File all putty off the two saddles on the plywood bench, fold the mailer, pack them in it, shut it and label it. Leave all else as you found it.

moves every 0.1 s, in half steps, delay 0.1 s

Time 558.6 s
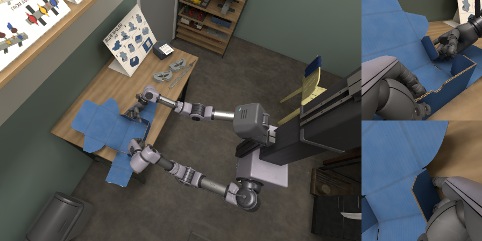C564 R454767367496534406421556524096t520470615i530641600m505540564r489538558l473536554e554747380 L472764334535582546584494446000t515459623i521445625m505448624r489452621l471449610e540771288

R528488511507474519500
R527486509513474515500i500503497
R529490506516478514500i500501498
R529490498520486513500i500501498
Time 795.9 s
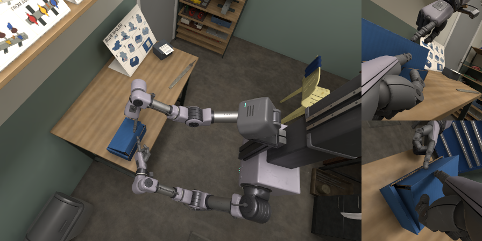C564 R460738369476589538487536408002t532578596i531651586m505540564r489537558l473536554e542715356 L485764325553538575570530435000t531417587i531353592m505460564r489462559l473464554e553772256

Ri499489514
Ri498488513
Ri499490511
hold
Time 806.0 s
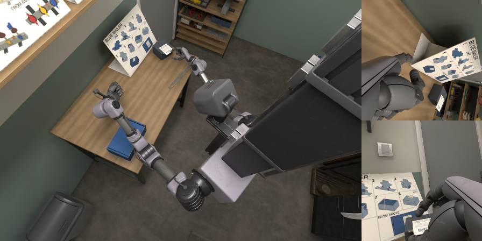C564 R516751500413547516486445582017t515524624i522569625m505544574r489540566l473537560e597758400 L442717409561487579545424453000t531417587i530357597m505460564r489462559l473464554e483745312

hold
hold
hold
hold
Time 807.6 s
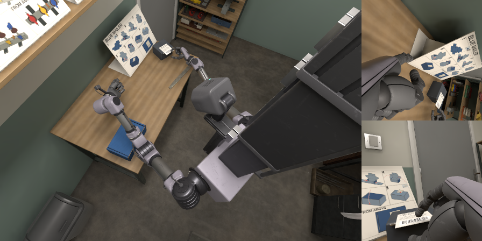C564 R513760510414547520489445583017t515524624i522569625m505544574r489540566l473537560e590749406 L443717413562487577544424452000t531417587i530357597m505460564r489462559l473464554e480745316

R485504519
R485504519
R485500516500502500500
R492496509
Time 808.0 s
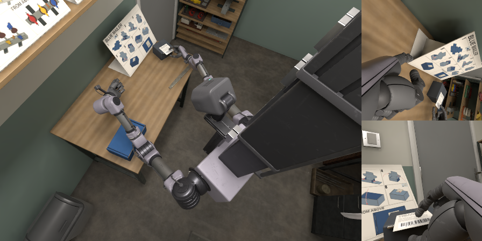C564 R510761514414546520490445583017t515524624i522569625m505544574r489540566l473537560e585737411 L443717413562487577544424452000t531417587i530357597m505460564r489462559l473464554e480745316

Re493476510
hold
hold
R499502501494498495500t500502500i500499500e494502497
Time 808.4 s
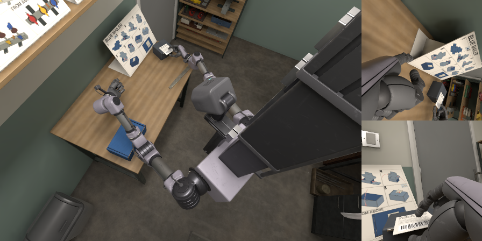C564 R509760514414547520490445583017t515524624i522569625m505544574r489540566l473537560e583731413 L443717413562487577544424452000t531417587i530357597m505460564r489462559l473464554e480745316

R497502503490498490500t500505500i500496500e489504495
R497500503493500493500
Rt500505500i500496500
Rt500504500i500495500
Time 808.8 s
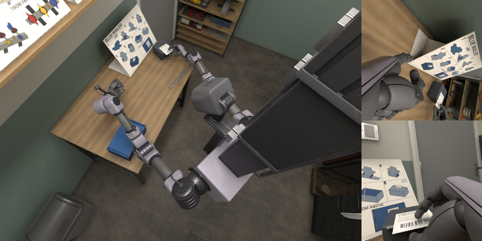C564 R509761515416551517487450586011t515528624i522565625m505544574r489540566l473537560e582731413 L443717413562487577544424452000t531417587i530357597m505460564r489462559l473464554e480745316

R500500500t500504500
Rt500504500i500495500
Rt500504500i500495500
Rt500504500i500495500
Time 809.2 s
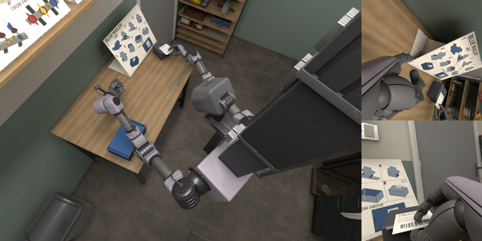C564 R509761515416551517487450586003t515533624i522560626m505544574r489540566l473537560e582731412 L443717413562487577544424452000t531417587i530357597m505460564r489462559l473464554e480745316

Rt500504500i500495500
Rt500504500i500495500
Rt500505500i500500499
Rt500506499i500500499
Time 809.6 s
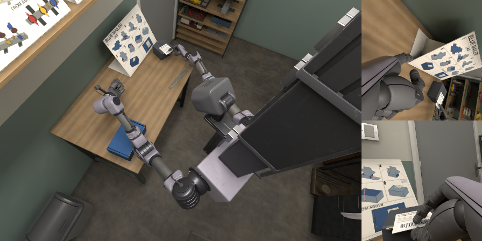C564 R509761515416551517487450586000t515535625i521556626m505544574r489540566l473537560e582731412 L443717413562487577544424452000t531417587i530357597m505460564r489462559l473464554e480745316

Rt500505498i499494498
Rt501508497i499488497m500500498r500500498l500500498
Rt501511496i499484495m500500497r500500497
Rt501512496m500500497r500500497l500500497
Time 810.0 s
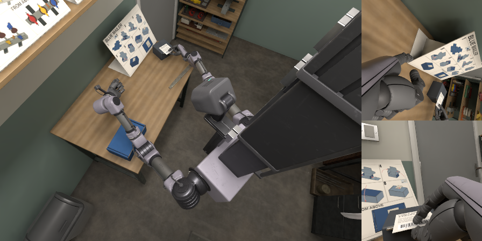C564 R509760515416551517487450586000t515537624i521554626m505544573r489540565l473537559e582731412 L443717413562487577544424452000t531417587i530357597m505460564r489462559l473464554e480745316

Rt501512496i499488495m500500497r500500497
R501498499m500500497r500500497l500500498
R503490497m500500497r500500497l500500498
R504486496m500500497r500500497l500500498
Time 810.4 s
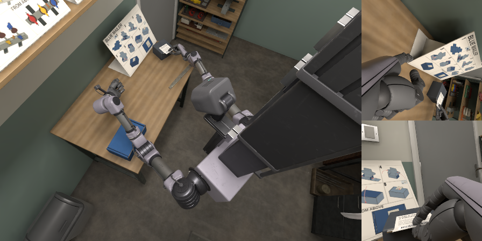C564 R509759515416551518487450586000t515540623i521552625m505544569r489540561l473537556e582732412 L443717413562487577544424452000t531417587i530357597m505460564r489462559l473464554e480745316

R506482497m500500497r500501497l500500498
R507482498m500500497r500501497l500501498
R504478498t501504499i499495498m500500497l500501498
R505468491503500503500t501501500i500497499m500501498r500501499
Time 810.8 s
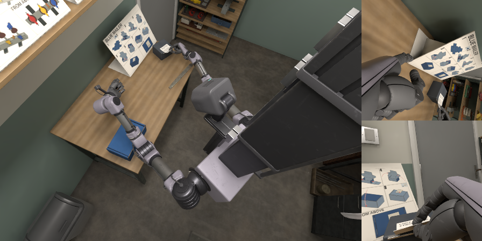C564 R510755514416552517487450586000t514542623i521551625m505544565r488541557l473538553e583737410 L443717413562487577544424452000t531417587i530357597m505460564r489462559l473464554e480745316

R511456485507500507500m500501500r500501501l500501500
R515450484509500508500m500500501
R515448484509500508500t502504499i500496498
R514448485509500508500t502505499i500494498
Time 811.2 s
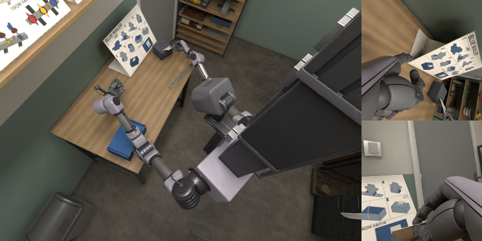C564 R512746512414547520489445583000t514541624i521551625m505544565r488542558l473539553e587744408 L443717413562487577544424452000t531417587i530357597m505460564r489462559l473464554e480745316

R512450487507500510500t502504499i500496499m500500499r500500499l500501499
R508468491504500507500t502502499
R504490496503500503500t501502499i500497498m500500501r500500501l500500501
hold
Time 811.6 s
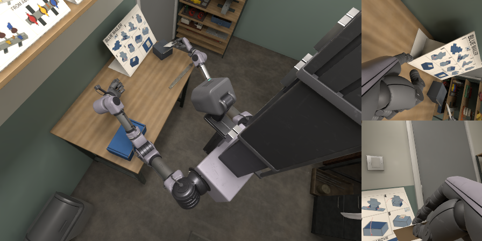C564 R514737509412542522492441580000t515540624i521551625m505544564r488542557l472540552e590748406 L443717413562487577544424452000t531417587i530357597m505460564r489462559l473464554e480745316

Ri500498499
Rm500500501
B496502500
B489507500
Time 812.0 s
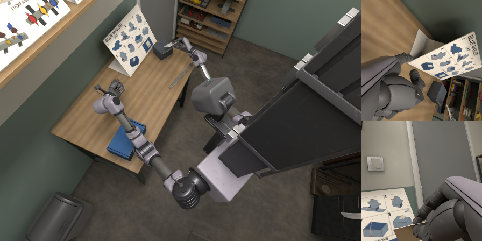C564 R514737509412541523493441580000t515541623i521551625m505544566r488542559l472539554e591748406 L443717413562487577544424452000t531417587i530357597m505460564r489462559l473464554e480745316

B480513500
B472518500
B466523500
B459527500
